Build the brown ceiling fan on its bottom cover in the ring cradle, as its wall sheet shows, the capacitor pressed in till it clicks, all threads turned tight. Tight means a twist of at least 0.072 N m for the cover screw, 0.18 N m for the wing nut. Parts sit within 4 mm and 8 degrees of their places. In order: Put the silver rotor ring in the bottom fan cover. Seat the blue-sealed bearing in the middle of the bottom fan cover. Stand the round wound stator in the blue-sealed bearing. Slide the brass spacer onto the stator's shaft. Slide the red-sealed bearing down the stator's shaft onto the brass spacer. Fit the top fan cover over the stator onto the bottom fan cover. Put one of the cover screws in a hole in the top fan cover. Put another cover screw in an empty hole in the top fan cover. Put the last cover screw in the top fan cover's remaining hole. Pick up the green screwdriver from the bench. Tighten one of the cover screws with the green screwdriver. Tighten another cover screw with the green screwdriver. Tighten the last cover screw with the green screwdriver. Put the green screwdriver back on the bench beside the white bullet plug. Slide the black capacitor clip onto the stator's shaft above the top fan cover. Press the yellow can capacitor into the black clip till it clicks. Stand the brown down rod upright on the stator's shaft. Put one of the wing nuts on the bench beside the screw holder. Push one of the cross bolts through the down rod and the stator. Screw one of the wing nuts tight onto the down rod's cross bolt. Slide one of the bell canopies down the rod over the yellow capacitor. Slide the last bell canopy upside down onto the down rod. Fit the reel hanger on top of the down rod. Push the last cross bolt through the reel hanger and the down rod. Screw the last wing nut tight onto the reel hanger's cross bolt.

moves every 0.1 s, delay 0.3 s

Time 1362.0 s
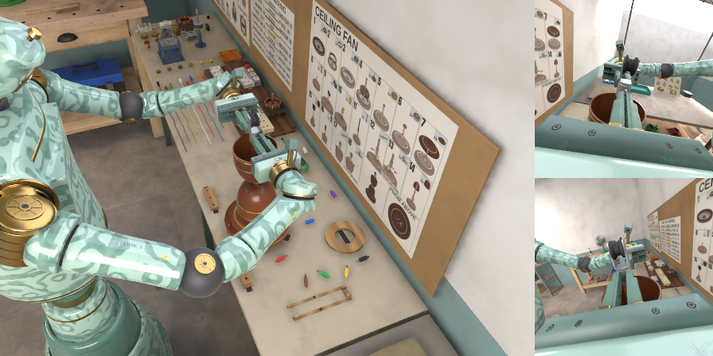C544 R493680475457498590591500543010e467677373 L487683486537500407407500463002e396697531

L499500499501500497500
L499500498507500482500
L500500498514500466500
L501500498518500457500
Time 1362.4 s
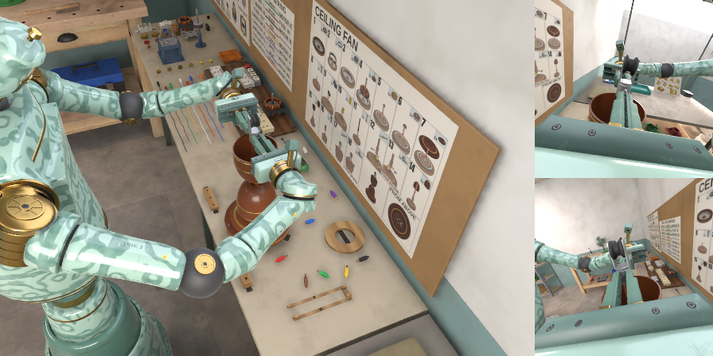C544 R493680474457498590590500543010e467677373 L487683486538500407407500462002e396697531

L501500499518500455500
L500500499518501454500
L500500499518501454500
L500500498518501455500
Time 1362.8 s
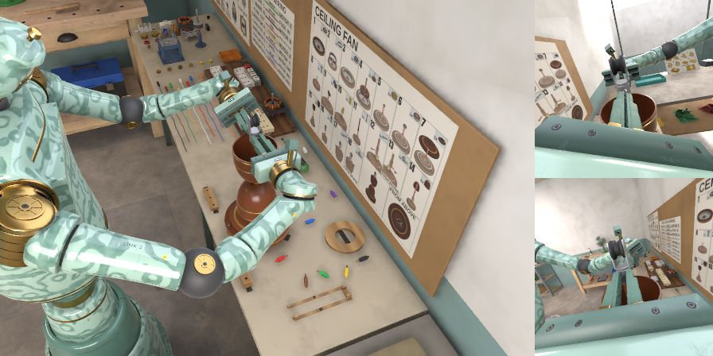C544 R493680474457498590590500543010e467677373 L487683486538500408420550467002e396698528

L499500498518501455500
L499500498518501455500
L499500498519501455500
L499500498519501455500
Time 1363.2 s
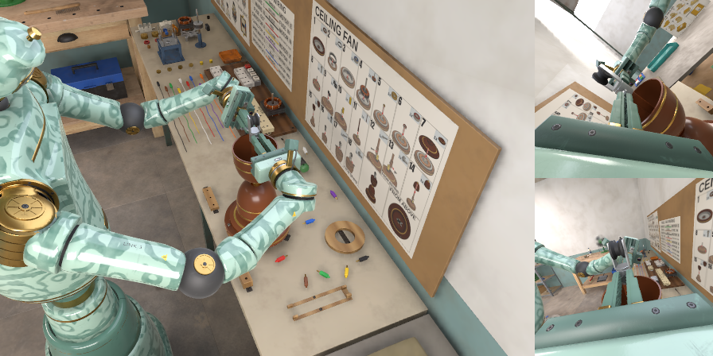C544 R493680474458498591591500542010e467677373 L488683486538500408468594487002e398701523

L499500498518501458500
L499500498511501473500
L499501498505502489500
hold
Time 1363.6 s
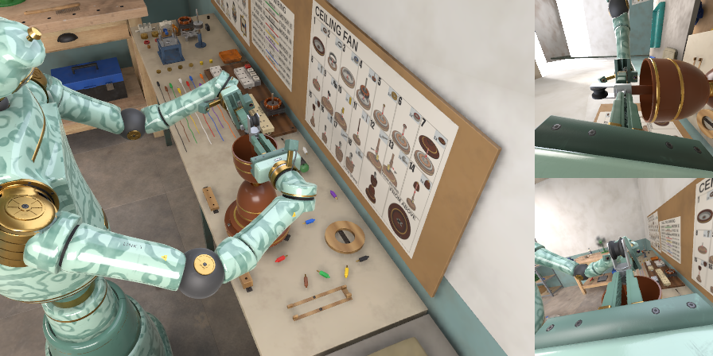C544 R493680474457498590591500543010e467678373 L488682486539500408531594513002e399702518

hold
L499500501500500500500
L498501503501501500500
hold
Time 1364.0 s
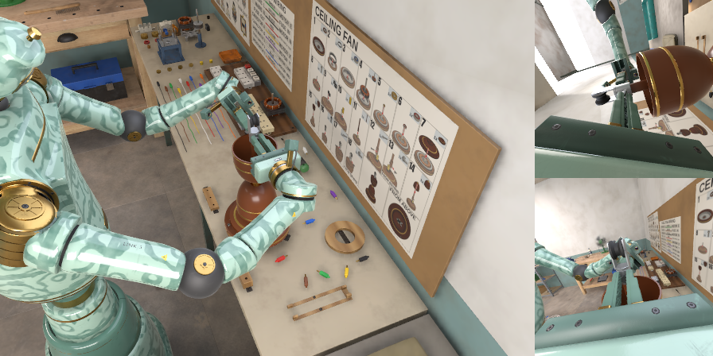C544 R493680474457498590590500543010e467678373 L487682486538499408546587519002e400703516

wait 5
L499501500
hold
hold
hold
L499501500508501481500
L498500500516501461500
L498500500521500451500
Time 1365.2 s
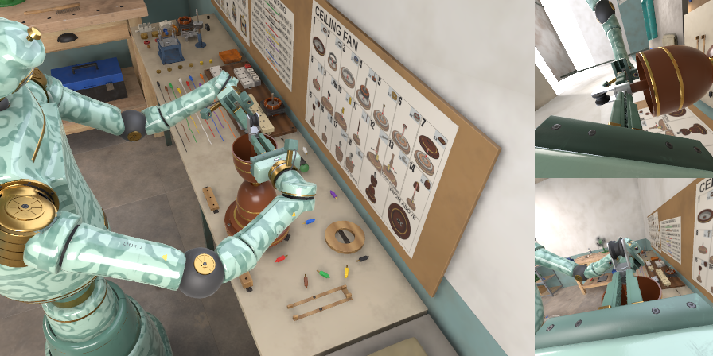C544 R493680475457498590590500543010e467678373 L487682486538500408547586519002e400702517

L499501500521500451500
L499501501521500451500e507499486
L499501501521500451500
L499501500521500450500
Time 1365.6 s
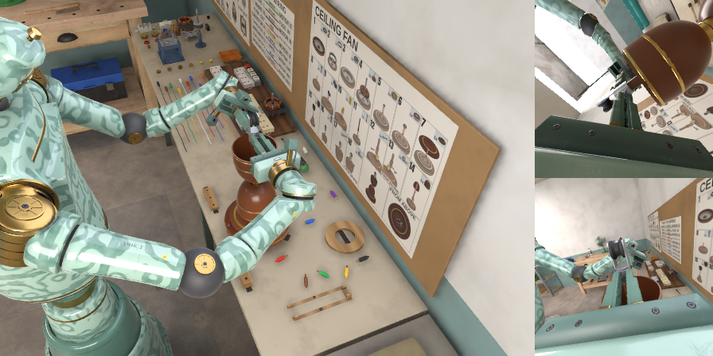C544 R493680475457497590590500543010e467678373 L487682486538500408578553532002e401703513

L498501500520500450500
L499501501520500451500e506499487
L499501501520500451500
L499501500520500451500
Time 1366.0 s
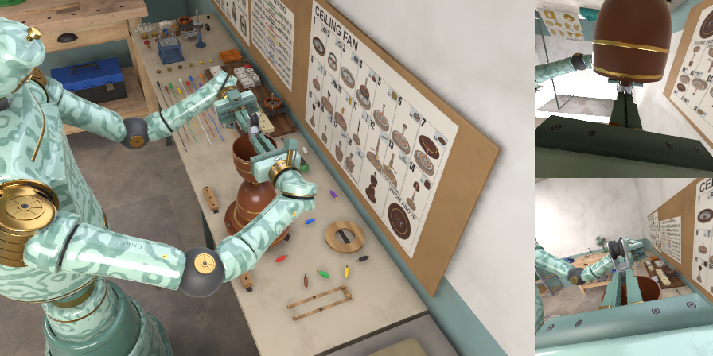C544 R493680475457498590590500543010e467677373 L487682486538500407588470536002e403703507

L499501500521500450500e506496488
L499501501521501450500
L499501501520501450500
L499501501520501451500e503498497
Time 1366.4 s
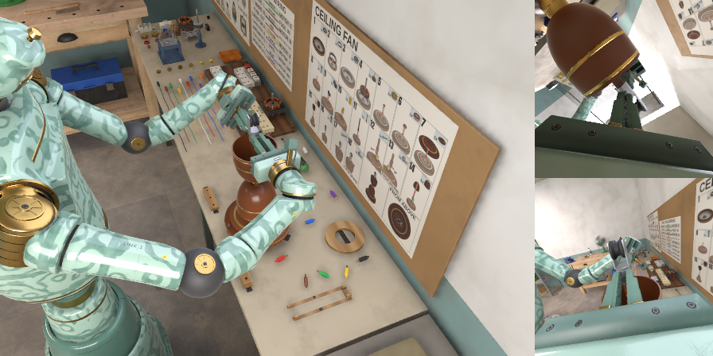C544 R493680475457498590591500543010e467678373 L487682486538500408552417522002e405703502

L499501500520501451500
L499501501521501451500
L499501501520501452500
L499501501517500459500
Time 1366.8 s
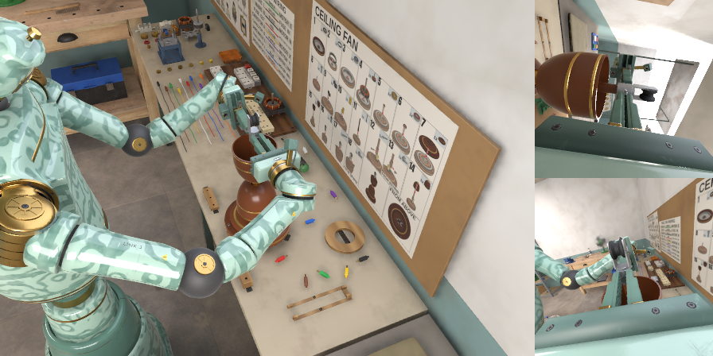C544 R493680475458498591591500542010e467678373 L487683486538500408483402493002e407701498

L499501501514500466500e507492490
L499500502513501470500e517479477
L500501501510501478500e518476476
hold
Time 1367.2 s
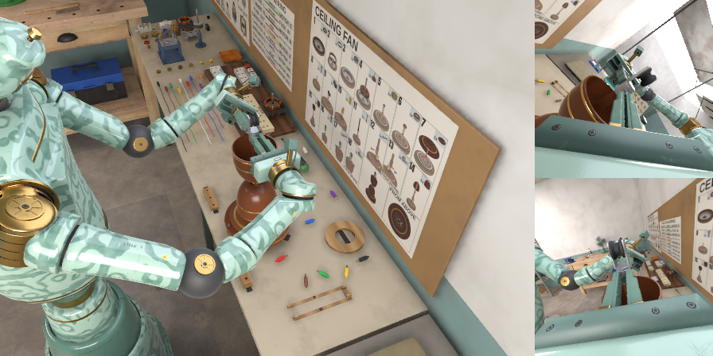C544 R493680475457497590590500543010e467678373 L487683486538499408427438471002e409700495

hold
hold
L499501501
hold
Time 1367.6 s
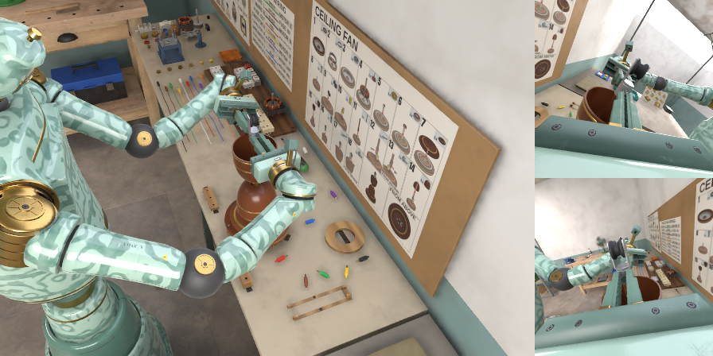C544 R493680475457497590590500543010e467678373 L487683486538499407412468465002e414693487

L500500500500500500500
hold
hold
hold
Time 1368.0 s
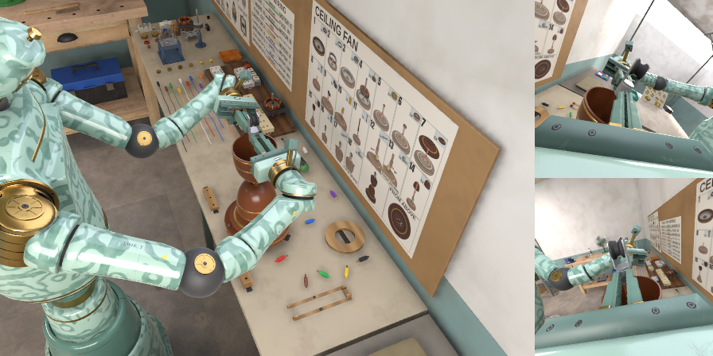C544 R493680475457498590590500543010e467678373 L487683486538499407412468465002e414693487

L499500500500500501536
hold
hold
hold
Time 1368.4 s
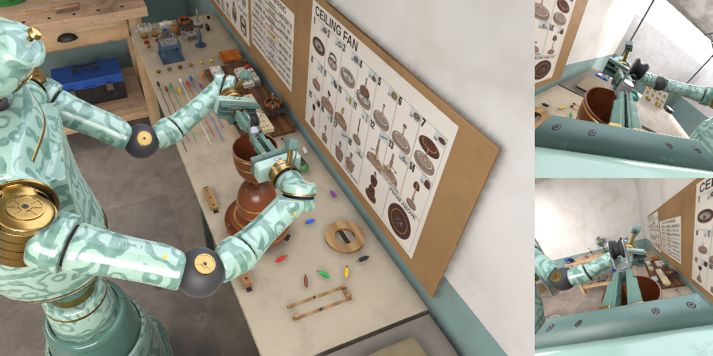C544 R493680475457498590590500543010e467678373 L487683486538499407412468464005e414693487

L500499500
hold
L500499500499500502500
L499499500493501518500e493510511
L498500500486501537500e487518521
L498501501481501548500
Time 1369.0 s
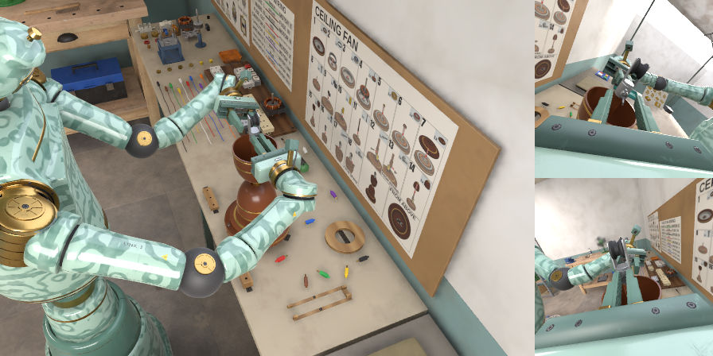C544 R493680475457498590590500543010e467678373 L487683486538499407412467465038e414693487

L499500501479500551500
L499499500479500551500
L499499499480500550500e494506509
L499499500480500550500
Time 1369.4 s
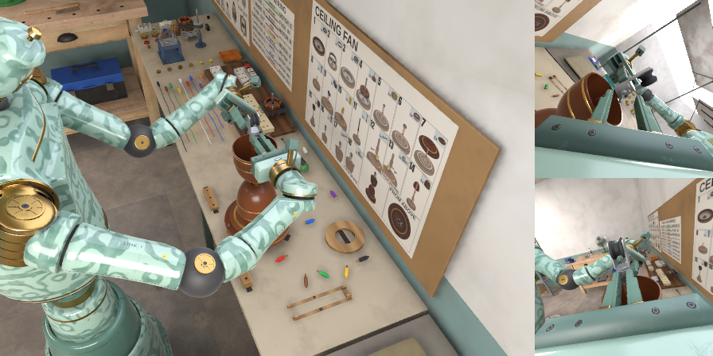C544 R493680475457498590590500543010e467677373 L487683486537500407442421477038e410698493

L499499500480500550500
L500499500480500550500
L500499500479500550500e495503510
L500499500479500550500
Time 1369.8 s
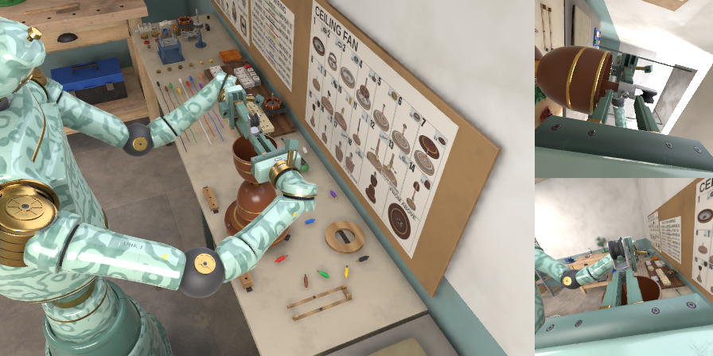C544 R493680475457498590590500543010e467677373 L487683486537500407511401504038e408701498

L499499500480501550500
L499499501480501550500e495502513
L500499501480500551500
L501500500480500551500
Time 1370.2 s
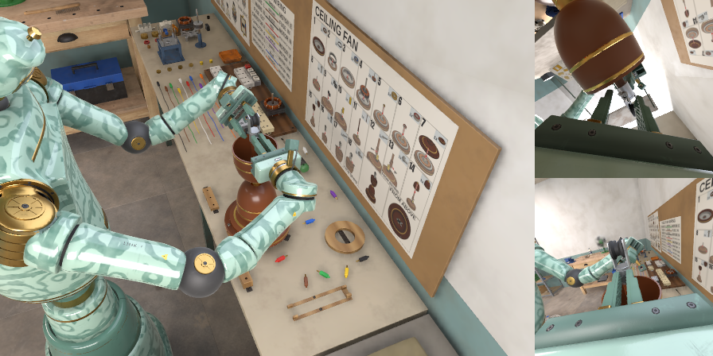C544 R493680475457498590590500543010e467677373 L487683486538500407573438530038e405702503

L500500500480500550500
L499499501479500550500e496500511
L500500501479500550500
L500500500479501550500
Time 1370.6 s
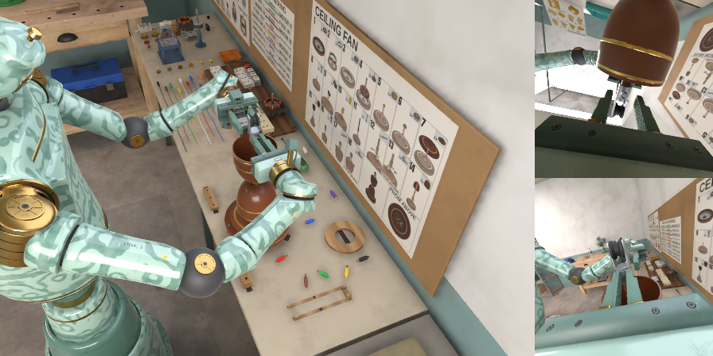C544 R493680475457497590590500543010e467678373 L487683486537501407590522537038e402703511

L500500500480501550500
L499500500480500550500
L499500500480500550500
L499501500480501550500e496497511
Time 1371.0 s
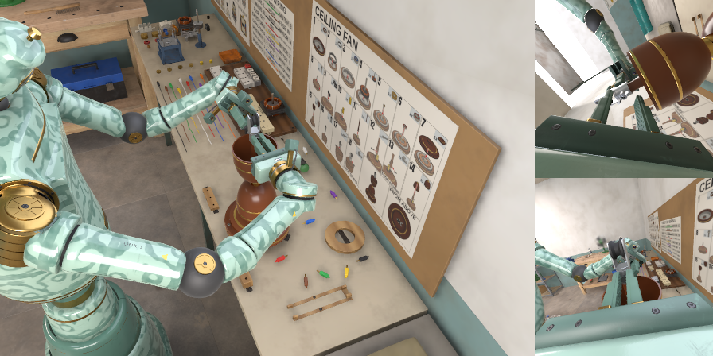C544 R493680475457498590590500543010e467677373 L487683487537500407557579523038e401703514

L500500500480501550500
L500500500480500551500
L499500500480500551500
L498500500479500550500
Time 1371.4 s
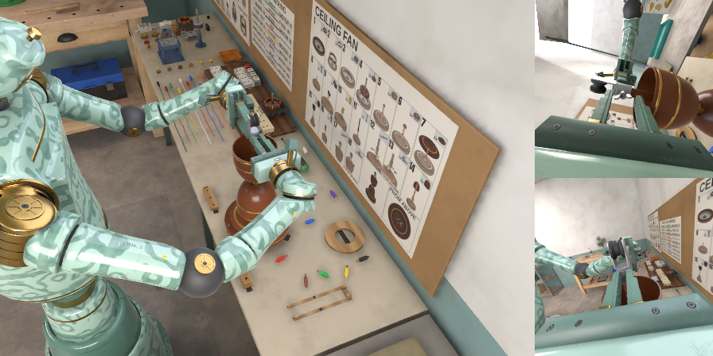C544 R493680475457498590590500543010e467677373 L487683487537500407489599496038e399701520

L499500500479500550500
L499500500480500550500
L499500500480500550500
L499499500480500550500
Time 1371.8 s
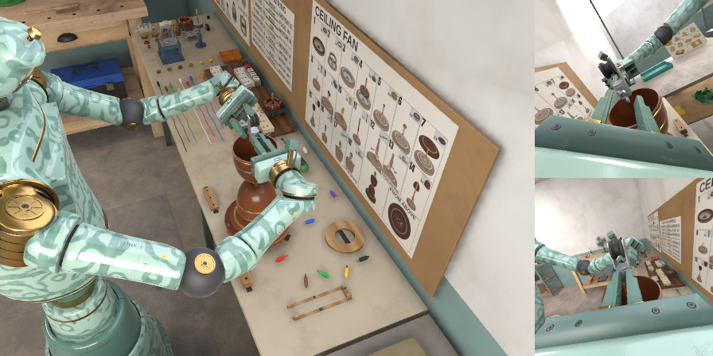C544 R493680475457498590590500543010e467677373 L487683487537500407427561471038e397699526

L499499499481501548500e498493510
L499499500487501532500
L499500500495500513500
hold
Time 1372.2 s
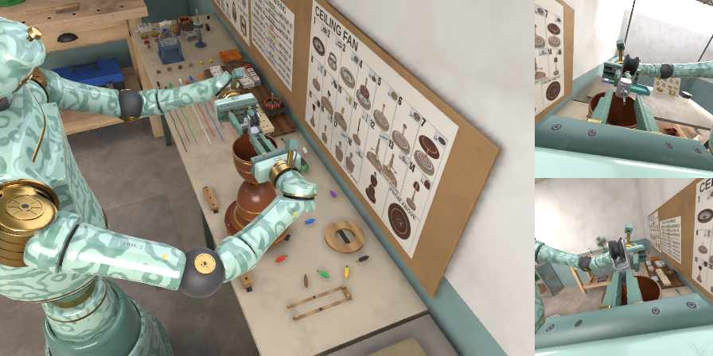C544 R493680475457498590590500543010e467677373 L487683487537500407408488463038e395696532

hold
L500500500500500500462
hold
hold
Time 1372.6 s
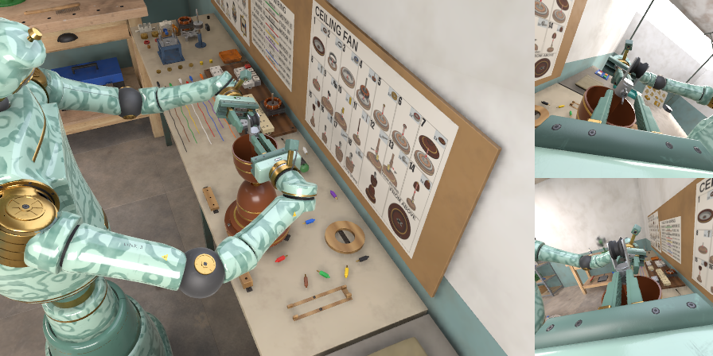C544 R493680475457498590590500543010e467678373 L487683487537500407412467465038e395695534

hold
hold
hold
L499499499501500497500
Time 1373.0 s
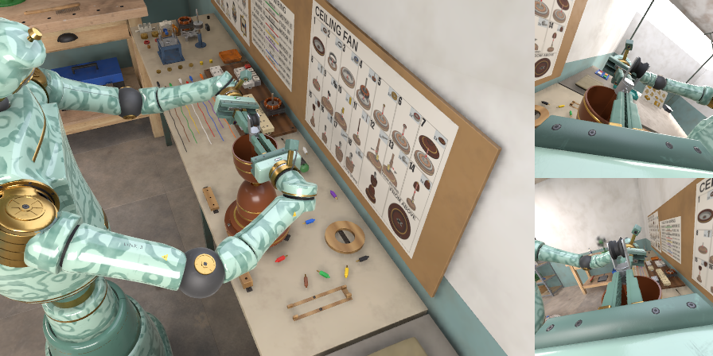C544 R493680475457498590590500543010e467678373 L487683487537500407412467465002e395695534

L499499499507500481500
L500499500515500462500
L500499500519500452500
L500499500520500449500
L500499499519500449500
L500499499520501449500
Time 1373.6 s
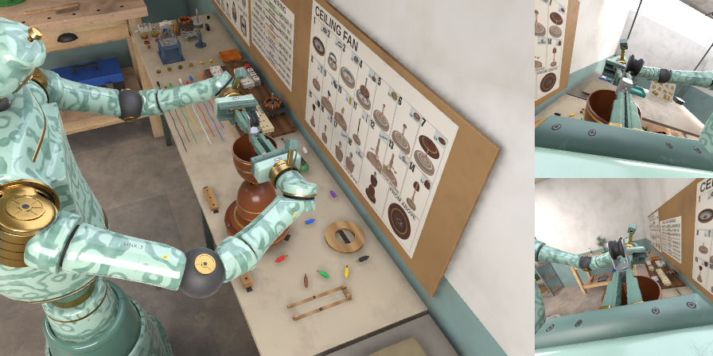C544 R493680475457498590590500543010e467678373 L487683487538501407407505463002e395697531

L499499499520501449500
L499499499520500449500
L499499499520500450500
L499499499520501450500e506504483
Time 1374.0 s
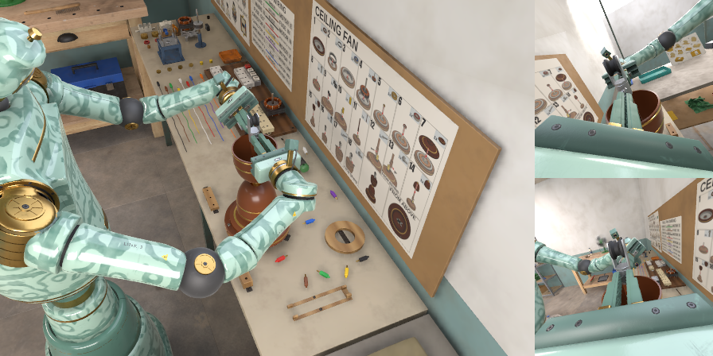C544 R493680475457498590590500543010e467678373 L487683487538500407431567472002e397699526

L499500499520501449500
L499500499520500449500
L499500499521500450500
L499501499521500450500
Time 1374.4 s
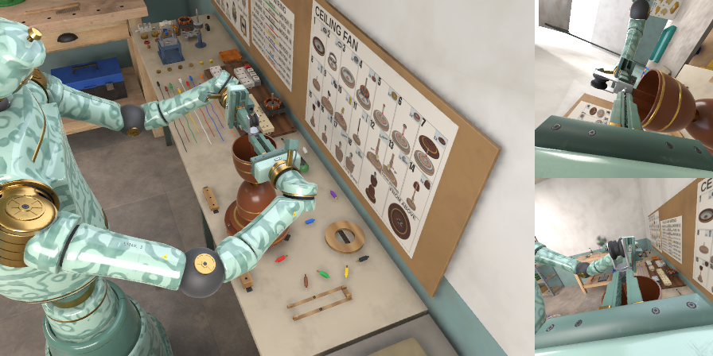C544 R493680475457498590590500543010e467678373 L487683487538500407495600498002e399702520

L499501499521500450500e506501484
L499501499521500450500
L499502499521500449500
L499502499521500449500
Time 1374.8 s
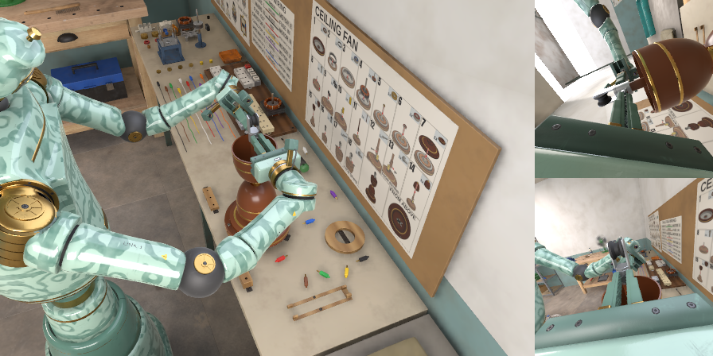C544 R493680475457498590590500543010e467677373 L487682487537500407563574525002e401703515

L500502499521500450500
L500502499521500450500e506499485
L500502499520500450500
L500502499520500450500
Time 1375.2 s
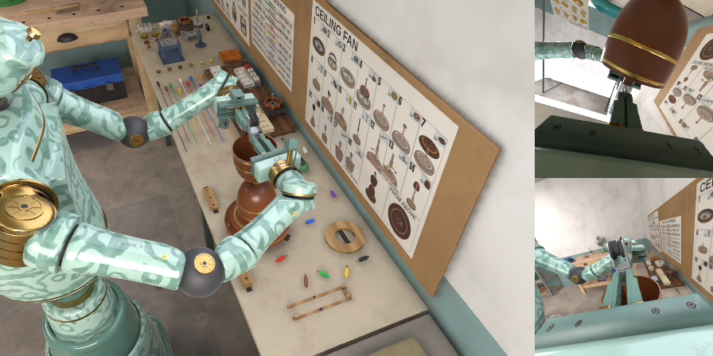C544 R493680475457498590590500543010e467677373 L487682487537500407593504537002e403703509

L500502500521500449500
L500502500521500449500e507496486
L500502500521500450500
L500502499520500450500e503498494
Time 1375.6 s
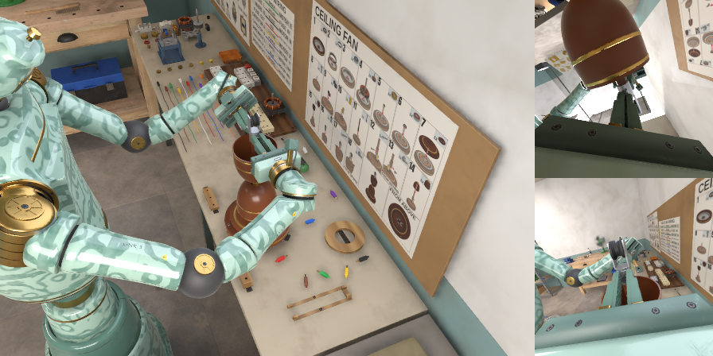C544 R493680475458498591591500542010e467677373 L487682486537500407568433528002e405702503

L500501500521500449500e500500500
L500501500521500449500e500500501
L500501500521500450500
L500500500520500451500
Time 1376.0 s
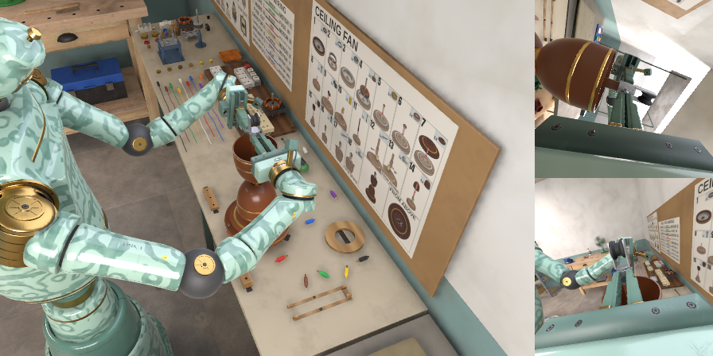C544 R493680475458497591591500542010e467678373 L487683486538500407504400502002e407701499

L500500500517500457500
L500499500514500464500e509490485
L500498501513500469500e519477471
L500499500510500477500
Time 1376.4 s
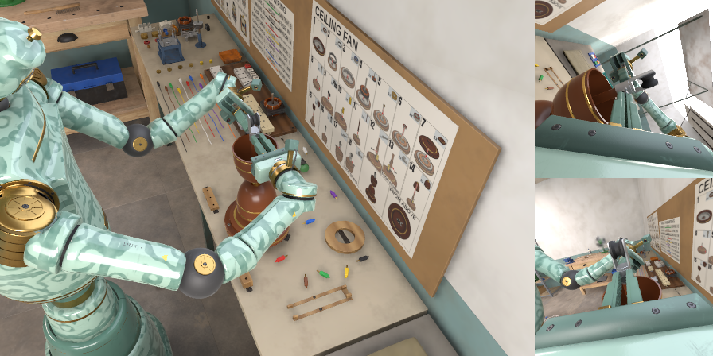C544 R493680475458497591591500542010e467678373 L487683486538500407438426475002e408701497

L500500498504500488500
hold
hold
hold
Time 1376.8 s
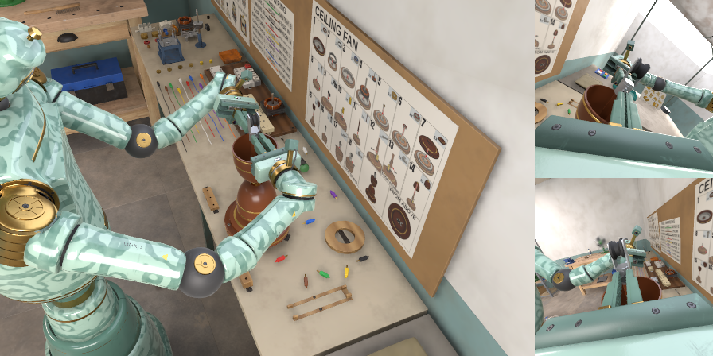C544 R493680475458497591591500542010e467678373 L487683486537501407413466465002e413694489

hold
L500499500500500500536
hold
hold
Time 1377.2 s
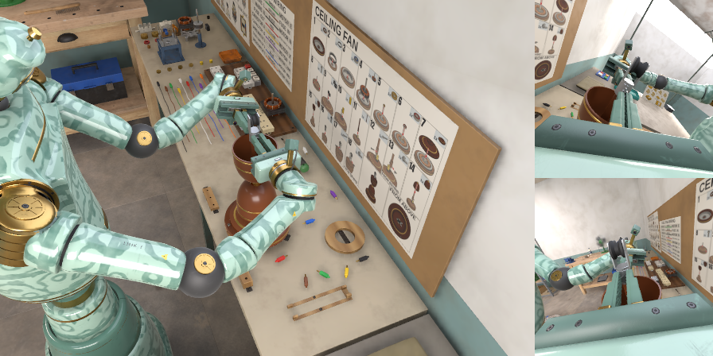C544 R493680475457498590590500543010e467677373 L487683486537500407412469464002e414693487

L499500500
hold
hold
L499499500496500511500
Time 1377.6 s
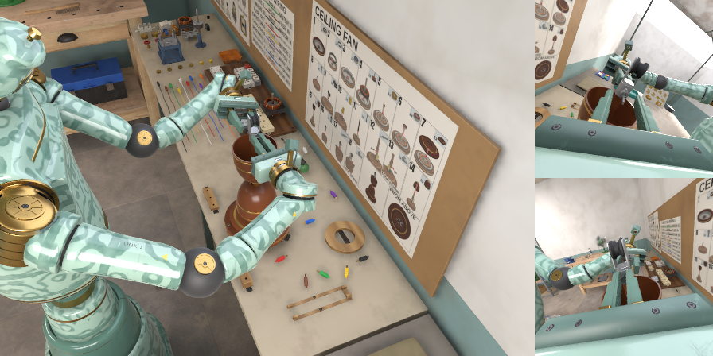C544 R493680475457498590590500543010e467677373 L487683486537500407412469464038e414693487

L499499500488500530500e490514514
L499499500482500545500
L499500500480500550500
L499499500479500550500
L499499500479500550500
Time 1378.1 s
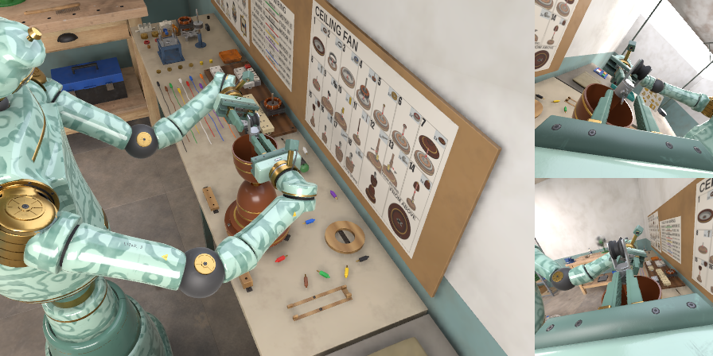C544 R493680475457498590590500543010e467677373 L487683486537500407419451467038e413695489

L499499500479500550500
L499499500480501550500e495505510
L500499500479501550500
L500499500479500550500
